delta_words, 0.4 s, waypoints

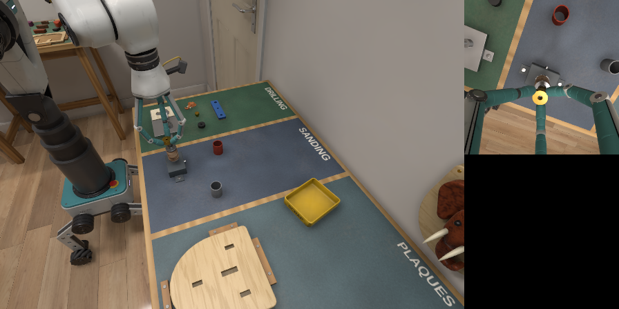R -176 419 449, 0 100 0, 20 0 -98, 18, tips 0 -16 199, 11 7 199, -16 8 199. Base. Camera 534, -1 73 68, 100 2 0

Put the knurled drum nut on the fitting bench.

R right 1 up 7 tipaway 0 close 15t500508498i492495497m511492496 B500500500
